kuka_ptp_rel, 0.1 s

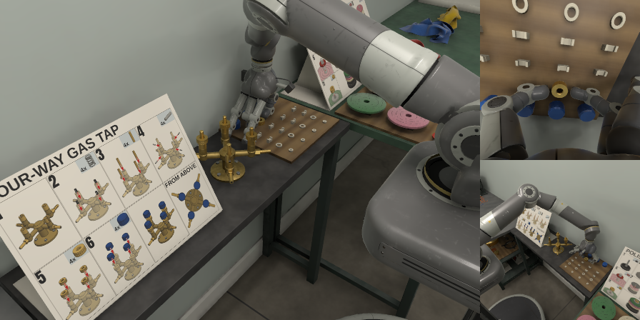R joints -6 67 -48 80 -105 -69 49, 652 -248 15, 0 2 -100, -7 100 2, 36, tips 0 -31 158, 30 124 157, 0 28 160, -30 124 157. Torso joints 755. Base. Camera 8 666 727, 49 -62 -61, -79 -62 0

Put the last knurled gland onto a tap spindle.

PTP_REL {A1 0.08, A2 0.18, A3 0.07, A4 -0.17, A5 0.04, A6 0.06, A7 0.01}
